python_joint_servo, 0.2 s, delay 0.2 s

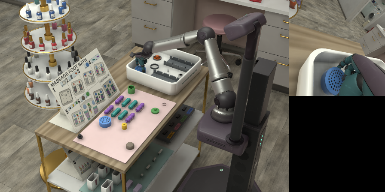R joints 37 46 40 80 -66 44 64, 676 -165 55, -2 0 -100, 81 -58 -1, 51, tips 15 2 125, 15 91 126, 6 43 74, -10 40 65, -22 40 59. Torso joints 548. Base. Camera -449 1700 1474, 41 -69 -60, -86 -51 0
arm.servo_j([0.640, 0.795, 0.692, 1.388, -1.159, 0.761, 1.125])
arm.gripper.move(0.051)
arm.move_thumb(0.015, 0.002, 0.125)
arm.move_index(0.015, 0.091, 0.126)
arm.move_middle(0.006, 0.043, 0.074)
arm.move_ring(-0.010, 0.040, 0.065)
arm.move_little(-0.022, 0.040, 0.059)
torso.move(0.548)
base.move(0.000, 0.000, 0.000)

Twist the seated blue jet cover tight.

arm.servo_j([0.998, 1.085, 1.207, 1.301, -0.941, 0.747, -0.105])
arm.move_thumb(0.015, 0.001, 0.125)
arm.move_index(0.015, 0.092, 0.126)
arm.move_ring(-0.010, 0.040, 0.066)
arm.move_little(-0.022, 0.039, 0.060)
